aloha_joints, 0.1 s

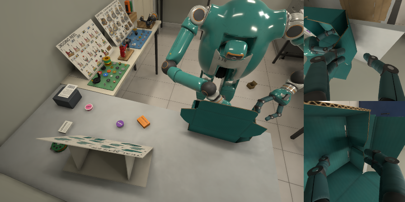R joints 48 28 -45 99 62 -59 -30, 454 67 849, 18 70 -69, -3 71 70, 86, tips 0 -71 147, 12 31 147, -12 31 147. L joints 9 61 -17 138 41 -51 -37, 401 194 903, 64 -46 -62, 22 88 -42, 44, tips 0 31 145, 12 -30 146, -12 -30 146. Torso joints 479. Base. Camera 1007 -166 1580, -60 -23 -77, -32 95 -4
[0.152, 1.067, -0.298, 2.412, 0.719, -0.891, -0.643, 0.35, 0.000, 0.031, 0.145, 0.012, -0.030, 0.146, -0.012, -0.030, 0.146, 0.841, 0.495, -0.785, 1.734, 1.074, -1.028, -0.521, 0.68, 0.000, -0.071, 0.147, 0.012, 0.031, 0.147, -0.012, 0.031, 0.147, 0.479, 0.000, 0.000, 0.000]

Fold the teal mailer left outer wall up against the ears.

[0.267, 1.068, -0.339, 2.399, 0.823, -0.964, -0.625, 0.36, 0.000, 0.031, 0.145, 0.012, -0.032, 0.146, -0.012, -0.031, 0.147, 0.692, 0.532, -0.694, 1.700, 1.339, -0.827, -0.824, 0.70, 0.000, -0.074, 0.146, 0.012, 0.031, 0.147, -0.012, 0.031, 0.147, 0.478, 0.000, 0.000, 0.000]
